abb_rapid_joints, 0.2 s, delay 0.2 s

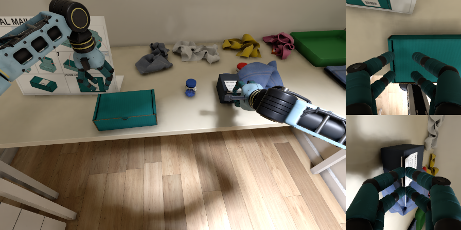R joints 61 60 -73 116 24 -58 67, 597 -224 883, 82 3 -57, 57 2 82, 0, tips 18 -2 129, 19 8 130, -19 8 130, -19 -2 129. L joints 88 39 -77 68 83 -98 127, 588 272 920, 3 0 -100, 15 -99 0, 26, tips 18 21 131, 19 -21 131, -19 -21 131, -19 21 131. Torso joints 610. Base. Head 2 50. Camera 132 3 1305, 64 2 -77, 4 -100 0
T_ROB_R: MoveAbsJ [61.0,60.4,-73.2,116.3,24.4,-58.3,67.4], vmax, fine, tool0;
T_ROB_R: g_MoveTo 0.0;
T_ROB_R: Set_thumb [18.4,-2.4,129.3];
T_ROB_R: Set_index [18.6,8.4,130.0];
T_ROB_R: Set_middle [-18.6,8.4,130.0];
T_ROB_R: Set_ring [-18.6,-2.4,129.3];
T_ROB_L: MoveAbsJ [87.5,39.4,-77.2,68.3,82.8,-98.0,126.6], vmax, fine, tool0;
T_ROB_L: g_MoveTo 26.1;
T_ROB_L: Set_thumb [18.3,21.2,130.6];
T_ROB_L: Set_index [18.6,-21.2,130.8];
T_ROB_L: Set_middle [-18.6,-21.3,130.8];
T_ROB_L: Set_ring [-18.6,20.7,130.8];
Set_torso [609.7];
Set_base [0.0,0.0,0.0];
Set_head [2.0,49.9];

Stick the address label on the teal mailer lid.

T_ROB_R: MoveAbsJ [60.8,60.6,-73.0,118.4,24.0,-60.2,68.2], vmax, fine, tool0;
T_ROB_R: Set_thumb [18.5,8.6,123.4];
T_ROB_R: Set_index [18.6,-12.8,118.1];
T_ROB_R: Set_middle [-18.6,-13.1,118.0];
T_ROB_R: Set_ring [-18.6,14.7,119.2];
T_ROB_L: g_MoveTo 26.2;
T_ROB_L: Set_middle [-18.6,-21.4,130.8];
T_ROB_L: Set_ring [-18.6,20.8,130.8];
Set_base [-0.1,0.1,0.0];
